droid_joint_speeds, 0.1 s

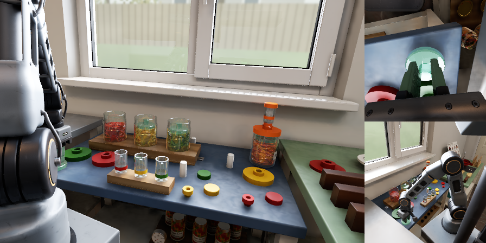R joints -46 13 131 0 37 35, 293 238 29, 0 -1 -100, -19 98 0, 21. Torso joints 404. Base. Camera -116 -356 338, 88 38 -27, 41 -91 5

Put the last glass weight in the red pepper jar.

[0.04, -0.27, -0.12, 0.00, 0.39, -0.04, 0.86, 0.000, 0.000, 0.000, 0.00]
